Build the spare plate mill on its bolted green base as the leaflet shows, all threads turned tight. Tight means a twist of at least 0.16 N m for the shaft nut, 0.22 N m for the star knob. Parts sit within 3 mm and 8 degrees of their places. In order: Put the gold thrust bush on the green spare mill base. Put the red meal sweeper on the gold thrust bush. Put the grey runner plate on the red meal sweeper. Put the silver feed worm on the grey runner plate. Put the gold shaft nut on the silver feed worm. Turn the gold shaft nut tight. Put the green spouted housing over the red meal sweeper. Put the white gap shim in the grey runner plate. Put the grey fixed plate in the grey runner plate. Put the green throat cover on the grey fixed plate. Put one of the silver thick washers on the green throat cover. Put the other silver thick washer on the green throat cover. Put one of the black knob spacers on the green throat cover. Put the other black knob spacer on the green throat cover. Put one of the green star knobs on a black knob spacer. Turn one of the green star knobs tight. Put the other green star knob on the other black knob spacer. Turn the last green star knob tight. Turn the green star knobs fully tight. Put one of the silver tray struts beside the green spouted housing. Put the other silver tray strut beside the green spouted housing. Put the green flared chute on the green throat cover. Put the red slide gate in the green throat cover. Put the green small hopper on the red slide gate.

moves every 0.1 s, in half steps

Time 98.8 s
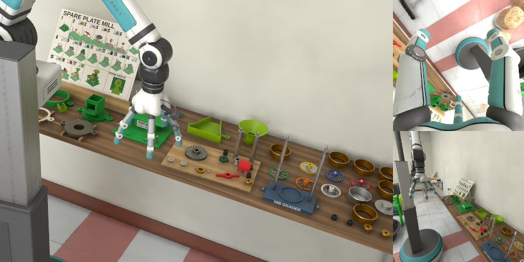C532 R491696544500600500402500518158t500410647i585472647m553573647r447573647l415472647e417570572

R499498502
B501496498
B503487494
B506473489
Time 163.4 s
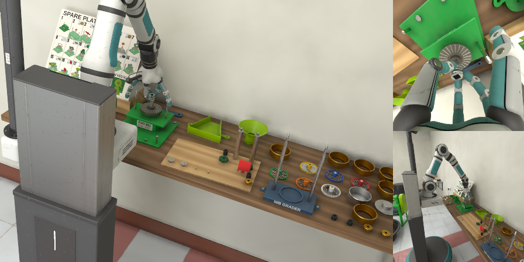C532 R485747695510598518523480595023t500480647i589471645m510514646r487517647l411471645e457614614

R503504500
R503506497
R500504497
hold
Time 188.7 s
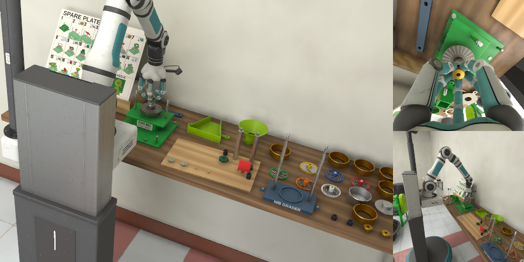C532 R487748695500600500422500437021t500481646i518494646m512514646r489515646l482494646e461618622

R503498497500606500500t500510495i485506492m489488492r509486492l515505492
R503498497500606500500t500511494i483506490m488487490r510485490l517505490
R503498497500606500500t500512494i482506490m488486490r511484490l518505490
R503498497498606499500
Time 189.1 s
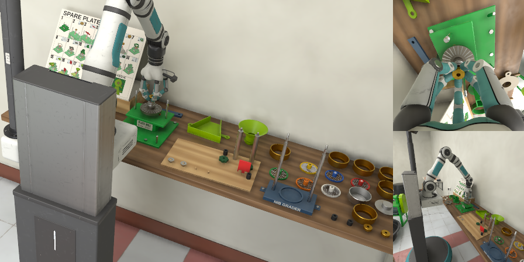C532 R487748695500600500400500510021t500481646i518494646m511515646r489515647l483494646e461618622

R501498498498606499500r512484489
R500498497500606500500
R501498496501606498500
R501498496500606500500
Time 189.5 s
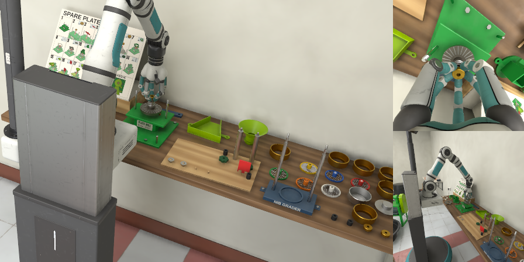C532 R487748695500600500436500577021t500481646i518494646m511515646r489515647l483494646e461618622

R501498496500606500500
R503498497498606499500
R500498497498606499500
R500498497500606500500
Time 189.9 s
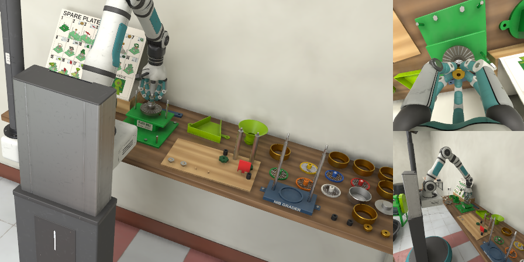C532 R487748695500600499508501600021t500481646i518494647m511515646r489515647l483494646e461619622

R501498496500606500500
R501498496500608500500
R500498497500608500500
R500498497500606500500
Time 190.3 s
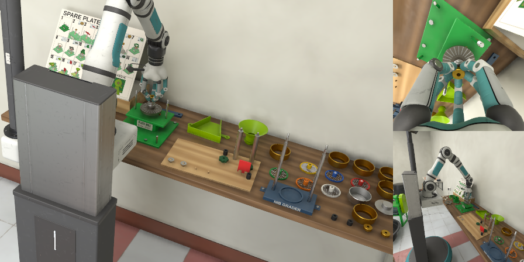C532 R487748695500600499577501564021t500481646i518494647m511515646r489515647l483494646e461618622

R500498497500606500500m487486490r511484490l517506490
R500498497500606500500
R501498498500606500500
R501498498500606500500
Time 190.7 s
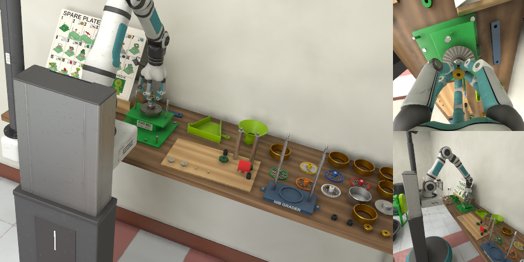C532 R487748695499600500600501492021t500481646i518494647m511515646r489514647l483494646e461618622

R500498497500606500500
R500498497500606500500
R501498498500606500500
R501498498498606499500
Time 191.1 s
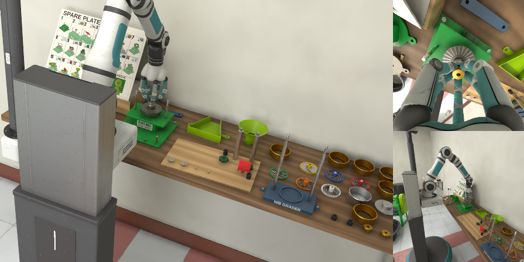C532 R487748695499600500566500425021t500481646i518494647m511515647r489514647l483494646e461618622

R501498498500606497500
R501498498501606498500
R501498498500594500500
R501498498500556500500
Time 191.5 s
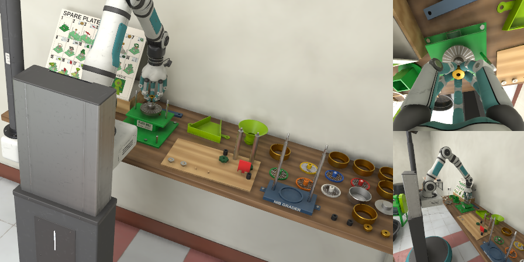C532 R487748695500600499497499400021t500481646i518494647m511515647r489514647l483494646e461619622

hold
Rt500511494i483504490m488487490r511485490
Rt500508496i487502493m490491493r508489493l512504493
Rt500505498i491502496m493494496r505493496l508503496
Rt500501499i498501499m498498499r501498499l502501499
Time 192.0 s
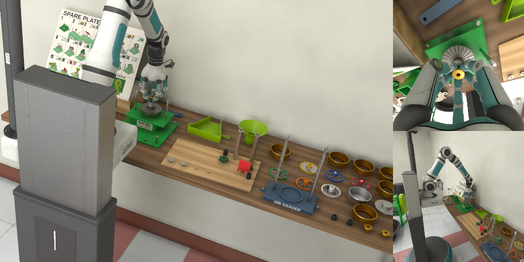C532 R487748695500600499489499401022t500481646i518494647m511515647r488515647l482494647e461618622

R501498498500488500500t500500499i501500500m501500500r500500499l501500500
R500498497502448501500t500499500r500500499l500500499
R501500496502412501500i501500500m501500500
R503500497500396500500t500499500i500499499m501500499r500501500l499500499
